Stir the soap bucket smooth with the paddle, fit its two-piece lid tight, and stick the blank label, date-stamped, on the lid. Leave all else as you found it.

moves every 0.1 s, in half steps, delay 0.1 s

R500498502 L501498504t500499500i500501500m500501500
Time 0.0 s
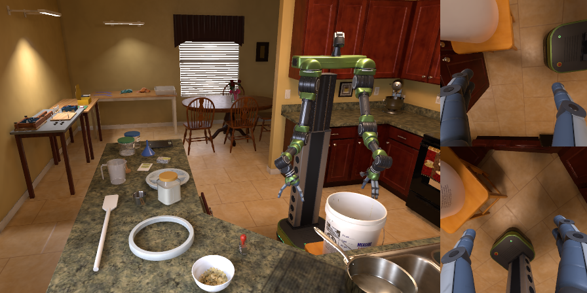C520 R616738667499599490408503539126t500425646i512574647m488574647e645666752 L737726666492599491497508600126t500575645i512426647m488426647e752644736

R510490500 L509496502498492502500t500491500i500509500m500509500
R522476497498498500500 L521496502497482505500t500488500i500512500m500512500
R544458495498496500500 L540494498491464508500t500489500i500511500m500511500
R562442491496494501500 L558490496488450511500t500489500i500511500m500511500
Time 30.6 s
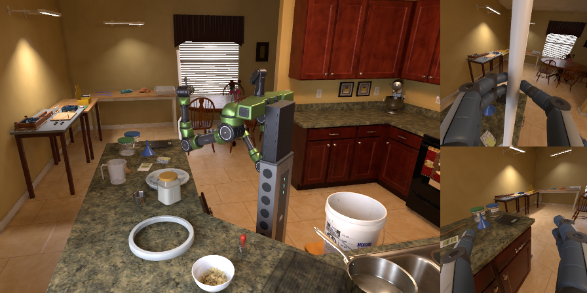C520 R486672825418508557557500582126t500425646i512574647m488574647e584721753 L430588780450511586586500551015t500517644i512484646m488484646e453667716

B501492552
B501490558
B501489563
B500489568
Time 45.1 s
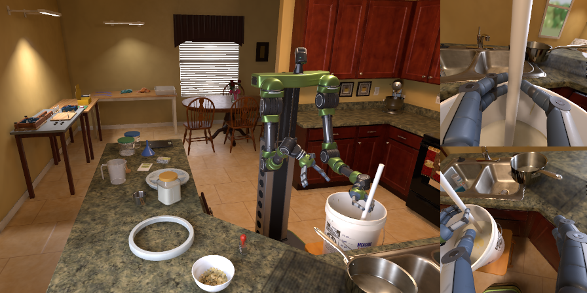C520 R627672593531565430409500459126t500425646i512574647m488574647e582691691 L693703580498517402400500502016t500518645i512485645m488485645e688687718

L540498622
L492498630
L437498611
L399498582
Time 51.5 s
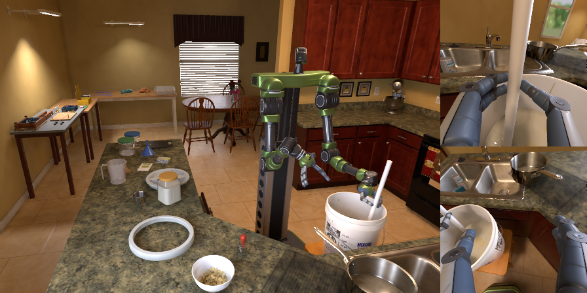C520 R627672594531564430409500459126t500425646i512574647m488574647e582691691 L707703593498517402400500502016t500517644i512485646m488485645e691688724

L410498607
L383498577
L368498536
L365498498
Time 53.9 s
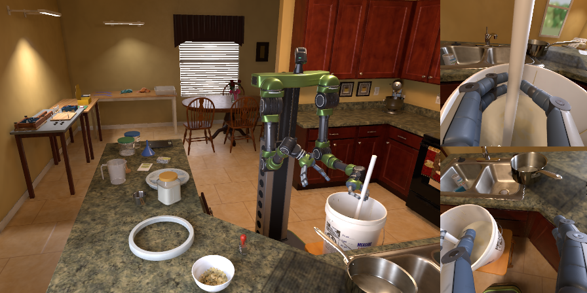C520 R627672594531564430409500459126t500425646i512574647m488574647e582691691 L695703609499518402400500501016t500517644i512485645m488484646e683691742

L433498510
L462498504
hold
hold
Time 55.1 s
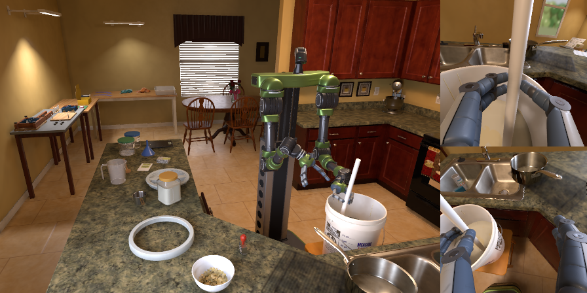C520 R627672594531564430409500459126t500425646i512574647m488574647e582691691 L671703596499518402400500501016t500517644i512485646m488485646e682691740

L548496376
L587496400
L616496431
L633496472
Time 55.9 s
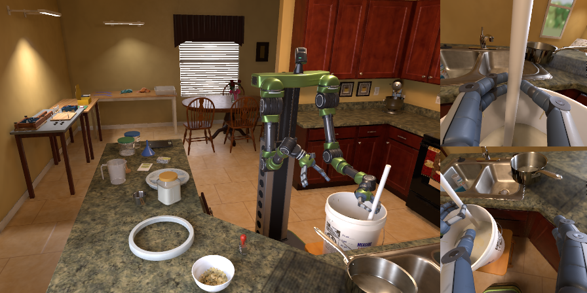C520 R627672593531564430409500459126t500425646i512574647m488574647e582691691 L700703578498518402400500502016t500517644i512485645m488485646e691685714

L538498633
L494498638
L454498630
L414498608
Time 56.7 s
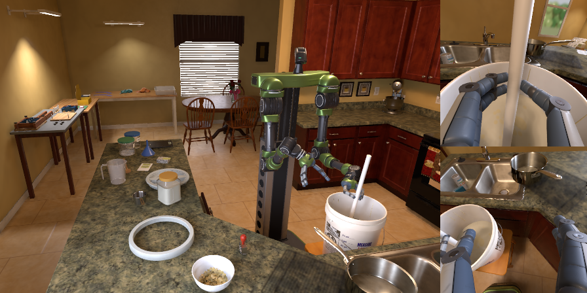C520 R627672594531564430409500459126t500425646i512574647m488574647e582691691 L688703610499518402400500501016t500517644i512485645m488484646e681692746

L388498423
L420498392
L453498375
L499496367
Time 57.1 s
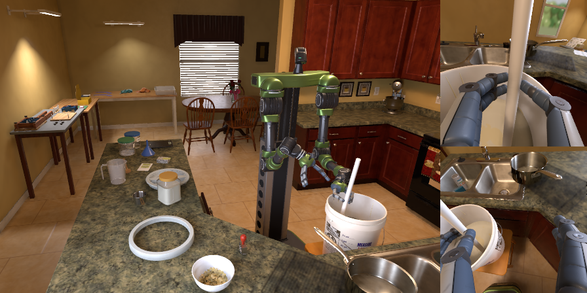C520 R627672594531564430409500459126t500425646i512574647m488574647e582691691 L672703598499518402400500501016t500517644i512485646m488485646e682691741

L539496371
L580496391
L608496420
L631496460
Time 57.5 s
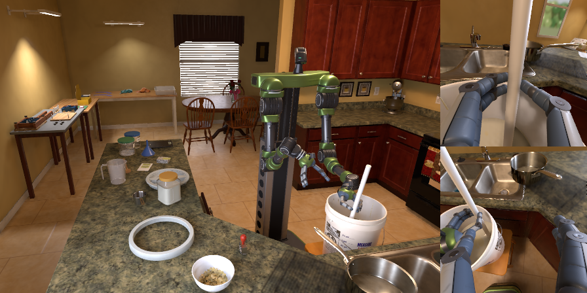C520 R627672593531565430409500459126t500425646i512574647m488574647e582691691 L677703578499518402400500502016t500517644i512485646m488485646e684687720

L639496500
L631496542
L614498578
L582498610
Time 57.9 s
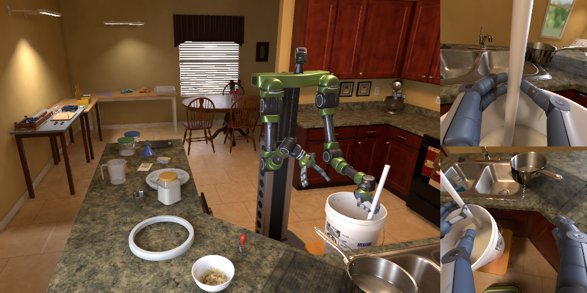C520 R627672593531564430409500459126t500425646i512574647m488574647e582691691 L698703577498517402400500502016t500517644i512485645m488485646e691685713

L549498629
L504498638
L465498634
L424498616
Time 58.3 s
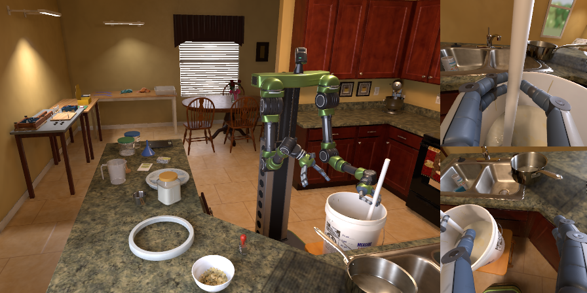C520 R627672594531564430409500459126t500425646i512574647m488574647e582691691 L705703599498518402400500502016t500517644i512485645m488484646e688690733

L394498590
L372498551
L364498512
L369498468
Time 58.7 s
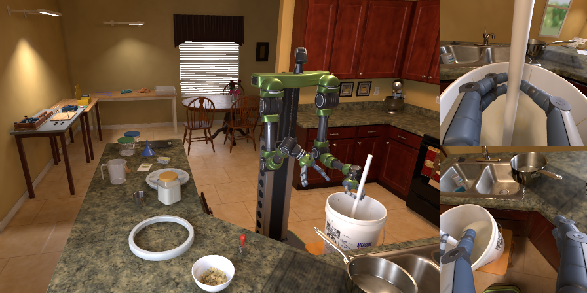C520 R627672594531564430409500459126t500425646i512574647m488574647e582691691 L690703610499518402400500501016t500517644i512485645m488484646e682692746

L384498432
L412498400
L444500379
L487498368
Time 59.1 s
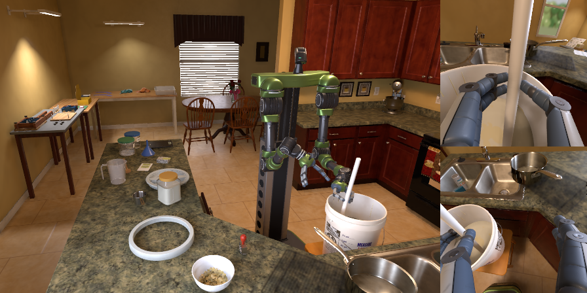C520 R627672594531564430409500459126t500425646i512574647m488574647e582691691 L672703599499518402400500501016t500517644i512485646m488485646e682691742

L528496370
L569496388
L602496411
L626496449
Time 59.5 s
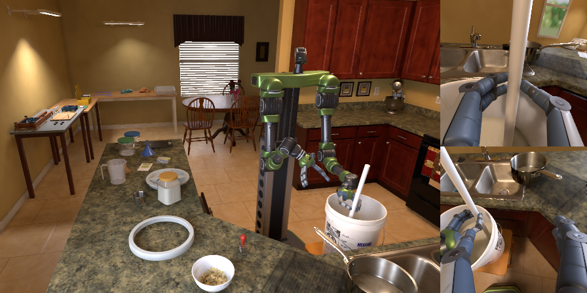C520 R627672593531565430409500459126t500425646i512574647m488574647e582691691 L678703577498518402400500502016t500517644i512485646m488485646e685686717

L638496487
L634496533
L621498569
L591498604
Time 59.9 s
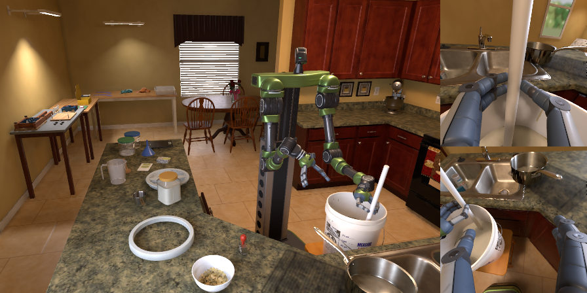C520 R627672593531565430409500459126t500425646i512574647m488574647e582691691 L697703576498518402400500502016t500517644i512485645m488485646e690685713

L559498625
L516498636
L479498635
L450498615
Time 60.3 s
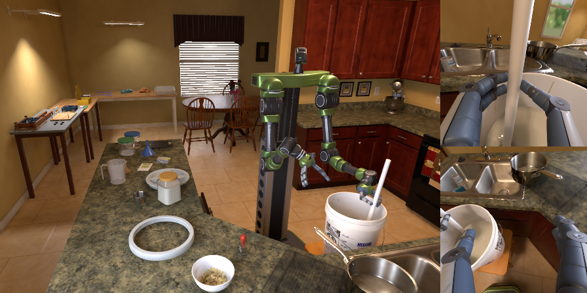C520 R627672594531564430409500459126t500425646i512574647m488574647e582691691 L706703595498518402400500502016t500517644i512485645m488484646e690689726

L440498586
L451498551
hold
hold
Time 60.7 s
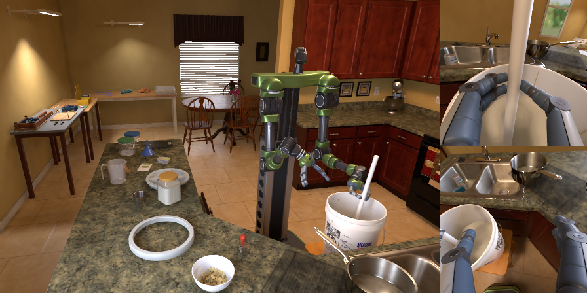C520 R627672594531564430409500459126t500425646i512574647m488574647e582691691 L698703609499518402400500501016t500517644i512485646m488485646e683691742

hold
hold
L499498504
L486498509
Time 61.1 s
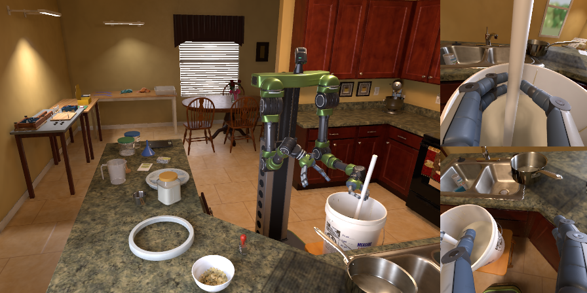C520 R627672593531564430409500459126t500425646i512574647m488574647e582691691 L698703609499518402400500501016t500517644i512485645m488485646e683691743

L461498516
L425498514
L392498502
L378498474
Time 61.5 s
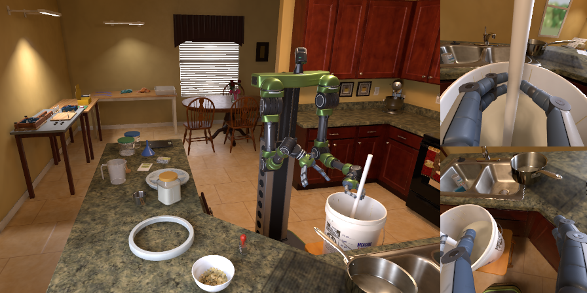C520 R627672594531564430409500459126t500425646i512574647m488574647e582691691 L691703610499518402400500501016t500517644i512485645m488484646e681692746

L380498443
L402498410
L431498384
L473498369
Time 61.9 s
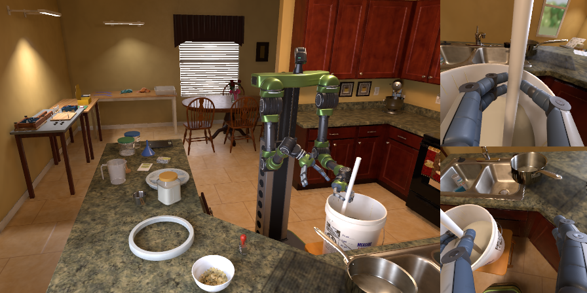C520 R627672594531564430409500459126t500425646i512574647m488574647e582691691 L673703601499518402400500501016t500517644i512485646m488485646e681691744

L513496367
L554496378
L592496401
L620496436
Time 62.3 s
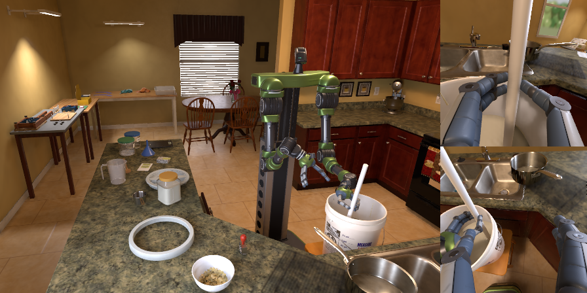C520 R627672593531565430409500459126t500425646i512574647m488574647e582691691 L675703580499518402400500502016t500517644i512485646m488485646e683688723

L636496474
L636496517
L628496555
L603498591
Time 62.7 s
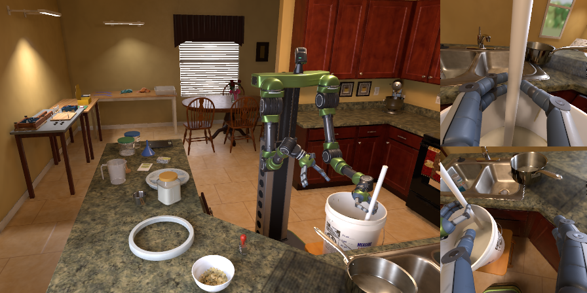C520 R627672593531565430409500459126t500425646i512574647m488574647e582691691 L695703575498518402400500502016t500517644i512485645m488485646e690684713

L572498620
L532498634
L490498639
L447498628
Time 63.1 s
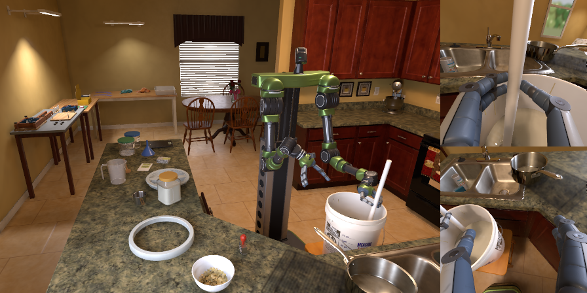C520 R627672594531564430409500459126t500425646i512574647m488574647e582691691 L706703596498518402400500502016t500517644i512485645m488484646e689689730

L410498607
L383498574
L367498538
L366498495
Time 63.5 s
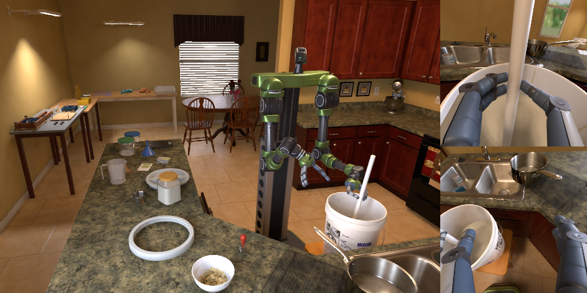C520 R627672594531564430409500459126t500425646i512574647m488574647e582691691 L693703609499518402400500501016t500517644i512485645m488484646e682691744

L372498455
L393498418
L422498390
L461498373
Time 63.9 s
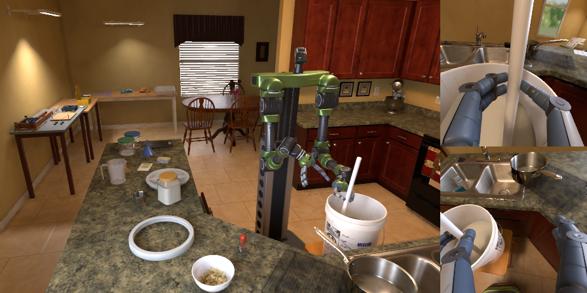C520 R627672594531564430409500459126t500425646i512574647m488574647e582691691 L674703602499518402400500501016t500517644i512485646m488484646e681691744

L503498367
L549496383
L595492415
L620486461
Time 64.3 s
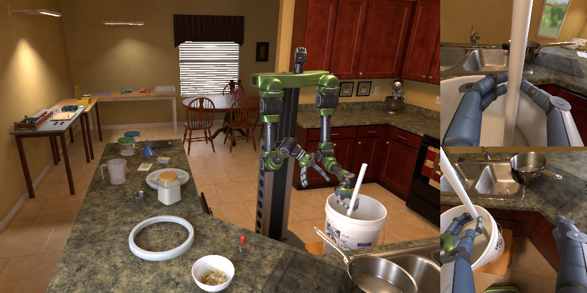C520 R627672593531565430409500459126t500425646i512574647m488574647e582691691 L674703582499518402400500501016t500517644i512485646m488485646e683689724

L624478509
L602466548
L567448576
L527428580
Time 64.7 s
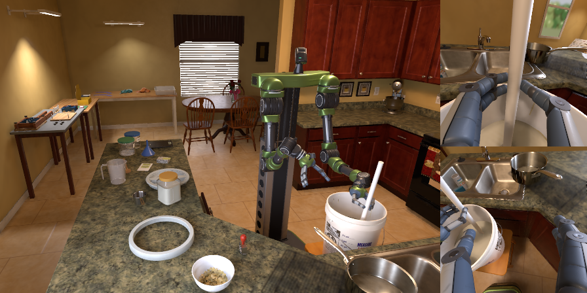C520 R627672593531564430409500459126t500425646i512574647m488574647e582691691 L692700582498518402400500502016t500517644i512485645m488484646e688687719

L488404570
L474400550
L474410530
L485420515
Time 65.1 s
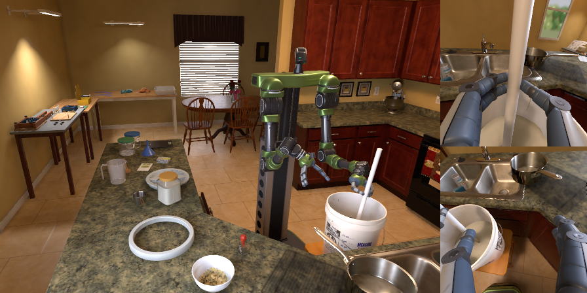C520 R627672594531564430409500459126t500425646i512574647m488574647e582691691 L692686592498518402400500502016t500517644i512485645m488484646e687689729

L492420510
L492406510
L492388510
L490374512
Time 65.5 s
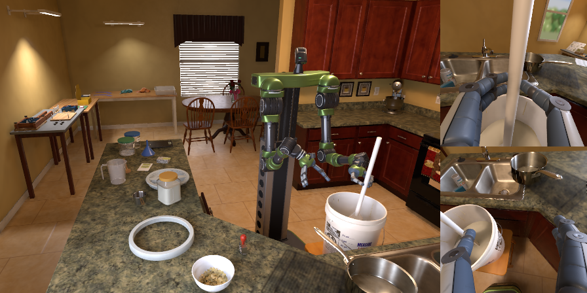C520 R627672593531564430409500459126t500425646i512574647m488574647e582691691 L690673594499518402400500501016t500517644i512485645m488484646e686689728

L490366512498500500500
L492364510
L494362509
L495362507496500501500
